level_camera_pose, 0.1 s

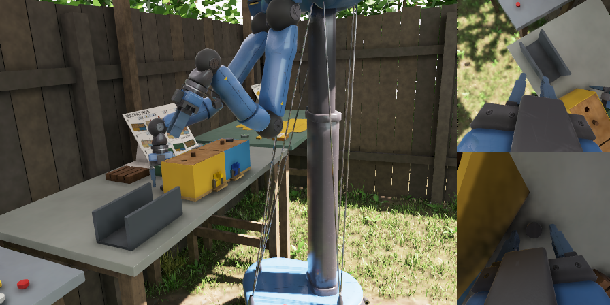R -290 476 1411, 4 98 -20, -97 0 -23, 64. L -171 200 1054, -50 85 -19, -36 0 93, 32. Base. Camera 505, -1 25 97, 100 6 0
R428619603504598480403500477064 L457550513450585481464500593032 B500500500

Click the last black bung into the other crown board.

R427621603
